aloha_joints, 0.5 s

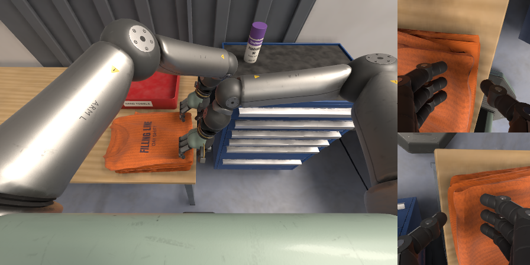R joints 86 25 -102 116 -59 -8 85, 404 28 901, -2 34 -94, -5 94 35, 45, tips 0 -32 145, 23 30 146, 0 31 146, -23 30 146. L joints 99 -16 -134 57 -74 27 -108, 583 37 898, -1 34 -94, 4 -94 -34, 45, tips 0 32 145, 23 -31 147, 0 -30 146, -23 -31 147. Torso joints 766. Base. Head 0 57. Camera 126 -1 1479, 54 0 -84, 0 -100 0
[1.732, -0.273, -2.347, 1.002, -1.298, 0.465, -1.885, 0.35, 0.000, 0.032, 0.145, 0.023, -0.031, 0.147, 0.000, -0.030, 0.146, -0.023, -0.031, 0.147, 1.504, 0.433, -1.787, 2.025, -1.022, -0.141, 1.478, 0.36, 0.000, -0.032, 0.145, 0.023, 0.030, 0.146, 0.000, 0.031, 0.146, -0.023, 0.030, 0.146, 0.766, 0.000, 0.000, 0.000, 0.000, 1.000]

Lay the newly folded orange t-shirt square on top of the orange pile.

[1.838, -0.084, -2.211, 1.206, -1.236, 0.425, -1.857, 0.36, 0.000, 0.032, 0.144, 0.023, -0.031, 0.146, 0.000, -0.031, 0.146, -0.023, -0.031, 0.146, 1.629, 0.308, -1.747, 2.025, -1.211, -0.039, 1.653, 0.36, 0.000, -0.032, 0.145, 0.023, 0.031, 0.147, 0.000, 0.031, 0.146, -0.023, 0.031, 0.146, 0.767, 0.000, 0.000, -0.001, 0.000, 1.000]
